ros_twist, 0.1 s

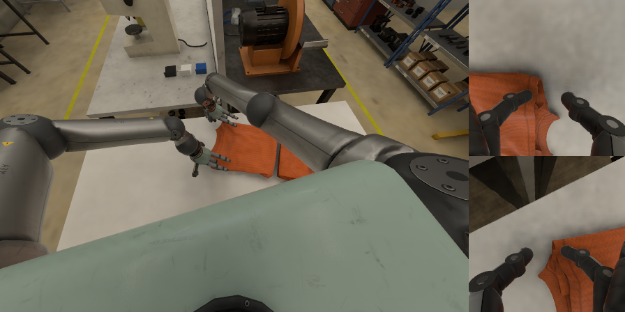R 686 -100 37, 17 -25 -95, -51 -85 13, 35, tips 0 -27 145, 23 99 132, 0 26 147, -23 102 129. L 451 16 35, 6 -20 -98, 49 86 -14, 36, tips 0 28 145, 23 -101 130, 0 -26 146, -23 -102 129. Base. Camera 117 -17 738, 42 -13 -90, -29 -96 0

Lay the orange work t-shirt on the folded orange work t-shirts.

right_twist: {linear: {x: -0.018, y: -0.019, z: 0.016}, angular: {x: -0.08, y: -0.10, z: 0.00}}
right_gripper: {position: 0.035}
right_thumb: {thumb_x: 0.000, thumb_y: 0.000, thumb_z: 0.000}
right_index: {index_x: 0.000, index_y: 0.000, index_z: 0.000}
right_middle: {middle_x: 0.000, middle_y: 0.000, middle_z: 0.000}
right_ring: {ring_x: 0.000, ring_y: 0.000, ring_z: 0.000}
left_twist: {linear: {x: -0.017, y: -0.021, z: 0.017}, angular: {x: 0.00, y: 0.00, z: 0.00}}
left_gripper: {position: 0.036}
left_thumb: {thumb_x: 0.000, thumb_y: 0.000, thumb_z: 0.000}
left_index: {index_x: 0.000, index_y: 0.000, index_z: 0.000}
left_middle: {middle_x: 0.000, middle_y: 0.000, middle_z: 0.000}
left_ring: {ring_x: 0.000, ring_y: 0.000, ring_z: 0.000}
cmd_vel: {linear: {x: 0.000, y: 0.000}, angular: {z: 0.00}}
